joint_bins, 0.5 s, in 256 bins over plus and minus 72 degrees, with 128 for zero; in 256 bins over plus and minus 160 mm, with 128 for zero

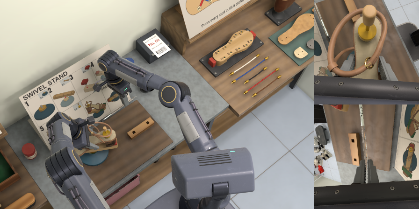R joints 6 77 29 34 -45 101 -78, 594 -189 929, -41 -2 -91, 91 4 -41, 4. L joints -11 61 -5 73 16 59 64, 529 11 926, -23 -45 -86, -89 45 0, 50. Torso joints 590. Base. Camera -161 325 2590, 35 -32 -88, -62 -78 4

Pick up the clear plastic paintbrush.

128 128 128 128 128 128 128 0 128 128 128 128 128 128 128 77 128 128 128 128
